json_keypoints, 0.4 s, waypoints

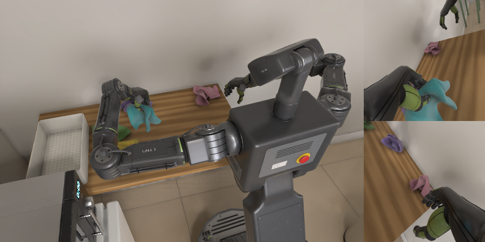R 448 -68 1019, 8 3 -100, 90 43 8, 57, tips 15 11 124, 21 83 126, 4 83 126, -12 83 122, -28 85 109. L 433 374 1089, 5 -7 -100, -65 76 -8, 8, tips 13 -35 124, 21 -59 126, 4 -58 126, -13 -54 122, -28 -53 109. Base. Camera -444 442 1863, 68 -19 -71, -29 -95 -3
{"right": {"points": [438.4, -71.4, 1138.4, 412.9, -84.2, 1015.7, 482.2, -51.2, 1022.0], "thumb": [14.9, 10.8, 124.4], "index": [21.4, 83.1, 125.6], "middle": [4.2, 82.5, 125.8], "ring": [-12.3, 83.0, 121.8], "little": [-27.9, 85.4, 109.0]}, "left": {"points": [427.0, 381.9, 1208.9, 423.9, 384.3, 1088.2, 442.1, 363.1, 1090.5], "thumb": [12.9, -35.3, 124.1], "index": [21.4, -58.7, 125.8], "middle": [3.8, -57.9, 125.9], "ring": [-13.0, -53.5, 122.2], "little": [-28.1, -53.2, 109.4]}, "base": [0.0, 0.0, 0.000]}

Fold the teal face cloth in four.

{"right": {"points": [438.4, -71.5, 1138.4, 413.0, -84.3, 1015.6, 482.2, -51.3, 1022.0], "thumb": [14.5, 10.1, 124.6], "index": [21.3, 83.1, 125.6], "middle": [4.0, 83.0, 126.0], "ring": [-13.0, 83.2, 121.9], "little": [-27.7, 85.2, 108.7]}, "left": {"points": [429.9, 415.5, 1214.2, 429.6, 415.5, 1093.8, 445.7, 403.6, 1095.4], "thumb": [17.3, -55.9, 116.9], "index": [20.4, -45.7, 121.3], "middle": [4.8, -49.9, 122.9], "ring": [-12.0, -50.5, 121.2], "little": [-27.1, -52.2, 109.4]}}
